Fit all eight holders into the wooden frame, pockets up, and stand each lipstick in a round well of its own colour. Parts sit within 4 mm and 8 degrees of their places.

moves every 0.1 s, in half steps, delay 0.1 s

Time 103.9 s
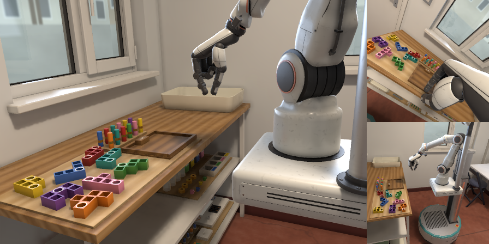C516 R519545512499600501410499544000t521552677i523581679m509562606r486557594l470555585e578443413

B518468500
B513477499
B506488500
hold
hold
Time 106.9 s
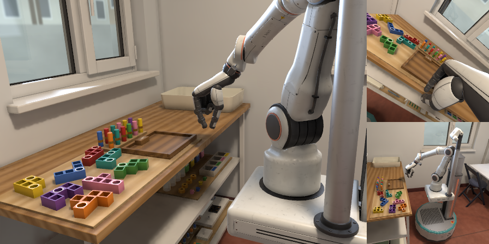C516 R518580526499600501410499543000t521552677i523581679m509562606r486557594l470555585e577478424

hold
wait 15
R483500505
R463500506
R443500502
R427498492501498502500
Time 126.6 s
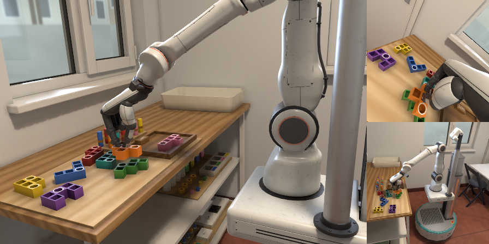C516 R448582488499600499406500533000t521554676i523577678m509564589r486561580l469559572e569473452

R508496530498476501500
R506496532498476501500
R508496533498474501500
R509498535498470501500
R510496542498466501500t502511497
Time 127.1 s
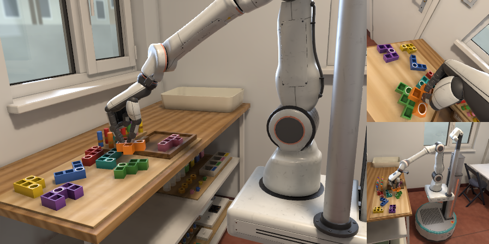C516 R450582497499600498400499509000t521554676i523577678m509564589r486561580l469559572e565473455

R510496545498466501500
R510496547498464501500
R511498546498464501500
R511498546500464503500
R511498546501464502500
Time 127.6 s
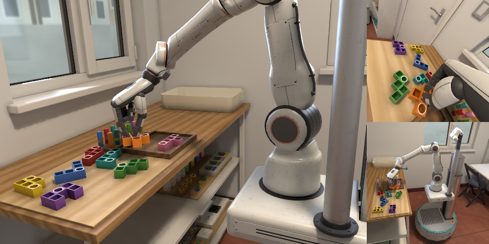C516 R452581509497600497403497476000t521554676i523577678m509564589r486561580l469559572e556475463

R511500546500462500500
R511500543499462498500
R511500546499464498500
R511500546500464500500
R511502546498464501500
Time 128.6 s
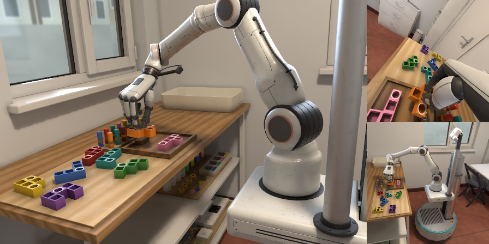C516 R457582533496600495441494419000t521554676i523577678m509564589r486561580l469559572e538489490

R507522526502478499500
R506522516502486499500
R502512506
R501502502500498497500
hold
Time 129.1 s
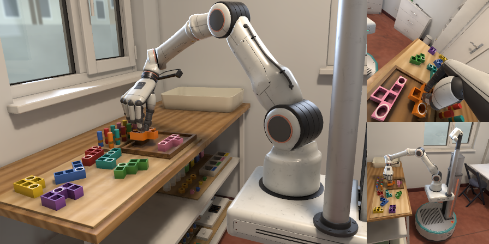C516 R458586537497600495451494413000t521554676i523577678m509564589r486561580l469559572e534494496

hold
R502506496504500499500
R500516494509498498500
R500528494507498499500
R500532497
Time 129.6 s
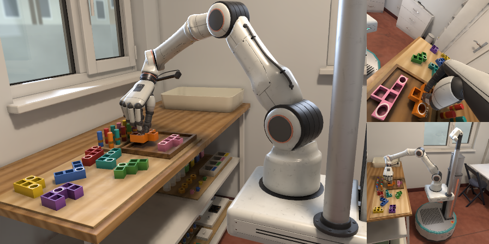C516 R457590537499600499452498412000t521554676i523577678m509564589r486561580l469559572e533493495

R502520499
hold
hold
R503498500
hold
hold
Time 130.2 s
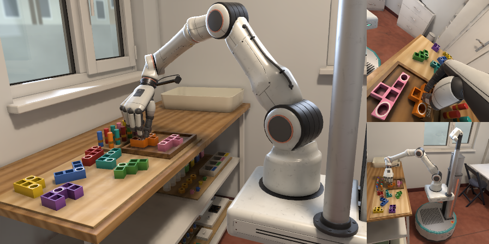C516 R458593537498600499452499413000t521554676i523577678m509564589r486561580l469559572e533494495

Rt503512496i502489496
hold
hold
R501504502t501506498i501494498
R501506504t500499500i500499500
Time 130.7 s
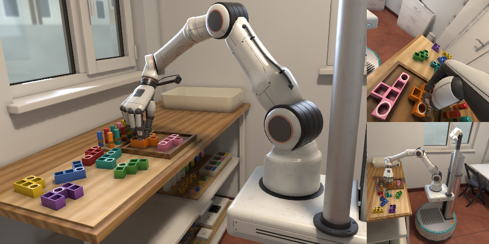C516 R458594537498600499452499413000t522555676i524578678m509564589r486561580l469559572e533494495

R501506504t500498500i500501500
Rt500498500
R502498499i500501499
R500496497
Rt500498500
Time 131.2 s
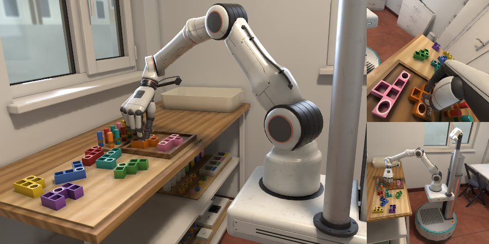C516 R457594537498600499452499413000t522553676i524579678m509564589r486561580l469559572e532494496

R502494499
R502492499i499501501
R502488499
R502478499i499501500m500500502r500499501l500499501
R499470496t500501501m500499507r500496504l500500504
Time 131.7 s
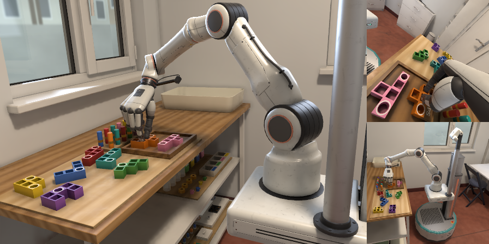C516 R457592537498600499452499413000t522551676i523580679m509564589r486561580l469559573e533494495

R486466483500496500500m500499505r500497509l500498504
R470468468500494500500t500497500i500504500m499499510l501498508
R454478450500490500500t500491500i499510500m499501506r500500505
R443490438499488498500t500486500i499514500m499501506r500500503l500500504
R435500432499486498500t500488500i499512500m500500503r500500503l500500502
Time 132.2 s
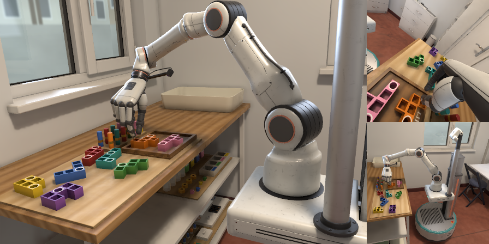C516 R448585527499600499458499409011t521544677i522589678m509563601r486558589l469556581e529494491

R438504435500488500500t500493500i499507500m500500503r500500503l500500502
R442508437498488501500m500499502r500500503
R448514444498490501500m500499502l501499502
R464524462500492503500
R480526477
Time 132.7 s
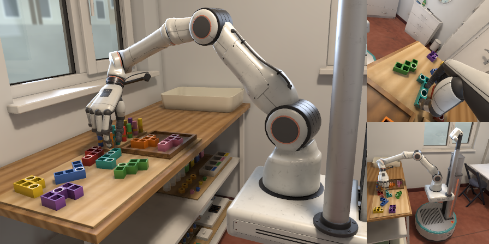C516 R433589512500600499468499405021t521537677i522596678m509562605r486557593l470556584e519498488

R493516492m500500501
R502504499498500501500
R503498500
hold
hold
hold
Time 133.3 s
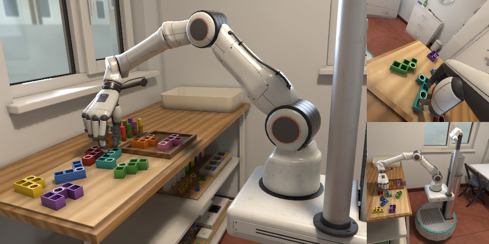C516 R432591511499600498468498405021t521536677i522596678m509562606r486557593l470555585e519499488

R501512502
R500524500
R502526499
R502518499
R503508500
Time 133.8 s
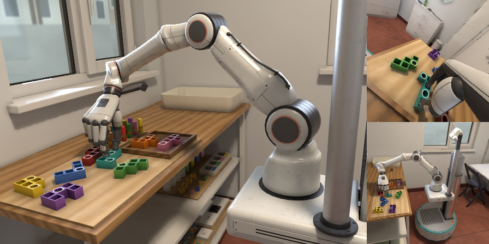C516 R431596511499600498468498405020t521537676i522596678m509562606r486557593l470555585e517500489

hold
Ri500498500
Rt500501500i500499500
Rt501506499i501494499m500500497r500500498l500500498
Rt501510498i501490498m500499495r500500496l501500496
R503498500t501511497i501489497r500500496l501501496
R507484502500504500500t501512497i501489497m500500495r500500496l501501496
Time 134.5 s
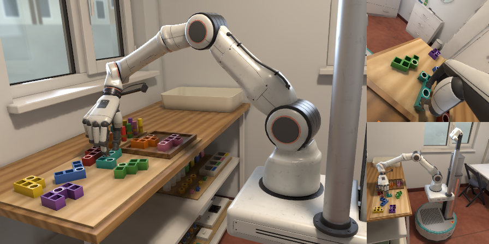C516 R432596511499600498468498405016t522540676i522593678m509561601r486557590l470556581e517500489

R511468506500508500500m500500495r500500496l501501496
R520460514501516502500r500500496
R530464522500524500500m500500496r500501496l500501497
R539470530498530501500m500500496r500501496l500501497
R546474534498534501500
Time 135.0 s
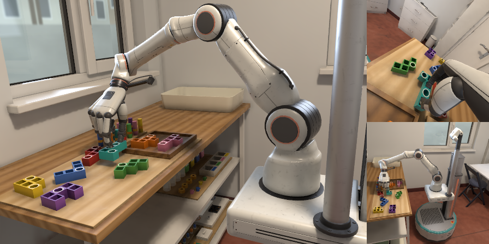C516 R438588516499600499452498412016t522540676i522593678m509562595r486558584l470558576e526493487

R547480533500536500500m500500496r499501496l500501497
R547482533502538499500
R546486534500536500500m500501497r499502498l500501498
R547488536501536502500
R547490536503536500500m500502498r500502499l500501499
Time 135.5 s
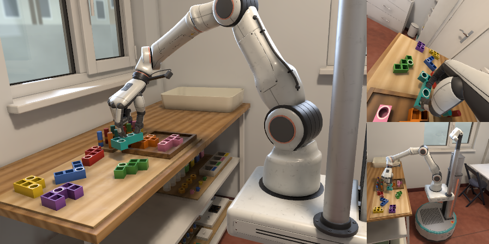C516 R450585525498600499425498434017t522540676i522593678m509562590r486560580l469559573e540484483

R547488533502538499500
R547488533500538500500
R546490534501536502500
R546492534503536500500
R547492533503536500500
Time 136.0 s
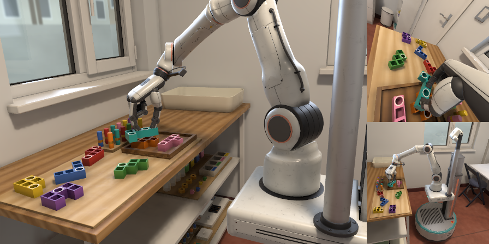C516 R463582535497600499406497466017t522540676i522593678m509564589r486561580l469560572e551479477

R547492533501536502500
R546494534500536500500
R546494534502536499500
R546494534502536499500
R546496534503536500500
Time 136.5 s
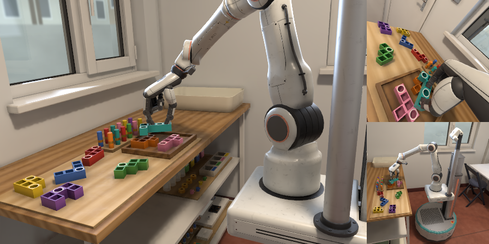C516 R475581545497600500400497500017t522540676i522593678m509564589r486561580l469560572e559476470

R547498536503538500500
R546498534500536500500
R545500533500536500500
R543506531502534499500
R539510527503530500500
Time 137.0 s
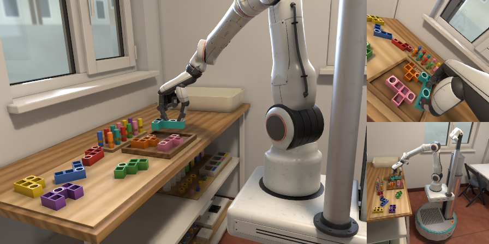C516 R488582554496600500406496534017t522540676i522593678m509564589r486561580l469560572e564474464

R530520522503524500500
R519526513502516499500
R508518506
R503506503502502499500
Rt500511498
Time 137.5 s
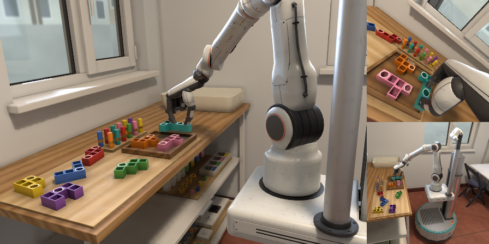C516 R492586558496600501412496547017t522540676i522593678m509564589r486561580l469560572e564474464

R500498497
R500502497
R500516500499496498500
R498530501496492498500
R498530501
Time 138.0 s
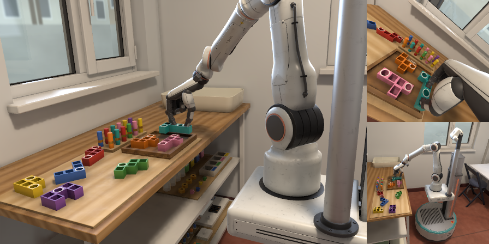C516 R492590558497600500410497544017t521540676i522593678m509564589r486561580l469560572e563475467

R500522500500498500500
hold
R502502499
hold
hold
hold
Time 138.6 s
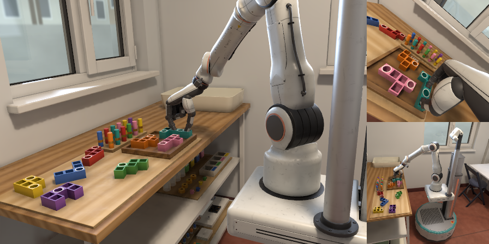C516 R492593558497600500410498543017t521540676i522593678m509564589r486561580l469560572e562475469

hold
R499496498
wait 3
R503502500499502498500t501506499i501495499
R503506500t500499500i500499500
R503506500i500501500
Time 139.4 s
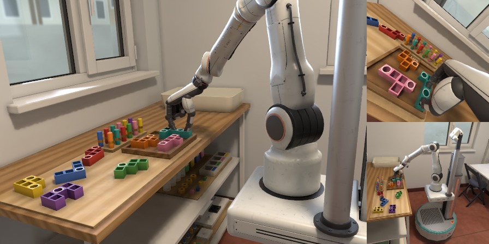C516 R492594558498600499410499544018t521540676i522593678m509564589r486561580l469560572e562475470

Rt500498500i500501500
R502498499500502500500t500498500i500502500
hold
R500496500500500500500
R500496500
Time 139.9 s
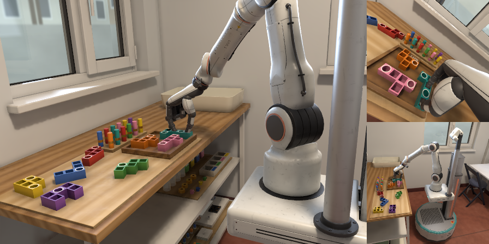C516 R492594558498600499411499545021t521537676i522595678m509564589r486561580l469560572e562475470

R500492500
R502488499
R500476497
R496468493500498500500t500499500m500499505r500498503l500499502
R482466473500490500500i500501500m500499508r500497509l501497507
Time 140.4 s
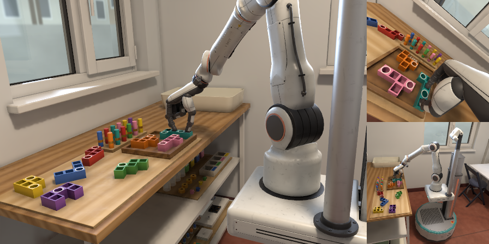C516 R492590558498600499410498544022t521536676i522596678m509564589r486560580l469560572e563475467

R467474450500482500500t501501500i500499500m499498516r500497514l501496512
R450482427500474500500t501501500i499500500m499499508r500499507l501498506
R442488415500468500500i500499500r500500503l500500502
R439492412500468500500m500500503r500500502l501500502
R438494411498468501500m500500503
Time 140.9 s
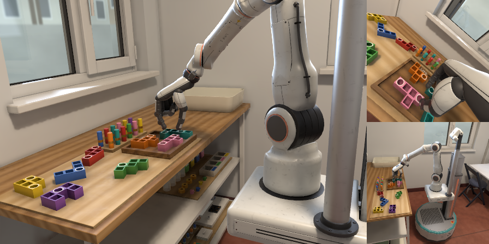C516 R480585541499600500403499524021t521537676i522596678m509562601r486557591l469556581e564474461

R439496412498468501500m500500503
R439498412498466501500m500501502l500500501
R438498411497466503500
R438498414497468503500
R439500412497468503500
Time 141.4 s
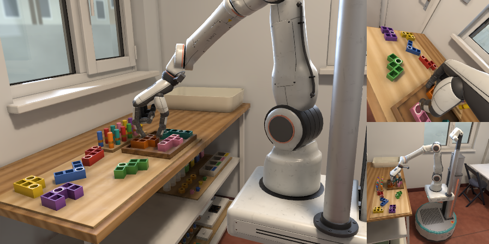C516 R463584517499600500400499493021t522537676i522596678m509562605r486557594l470556584e561474460

R438500411497468503500
R437500409497468503500
R439500412497468503500
R438500411497468503500
R438502411497468503500
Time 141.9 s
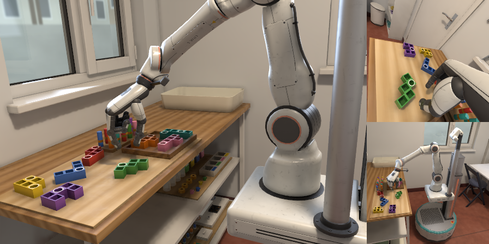C516 R446585493500600499407499463021t522537676i522596678m509562605r486557594l470556584e552475462

R439502412500468503500
R438502411498468504500
R436502412497468503500
R439504415497468503500
R439506412497468503500
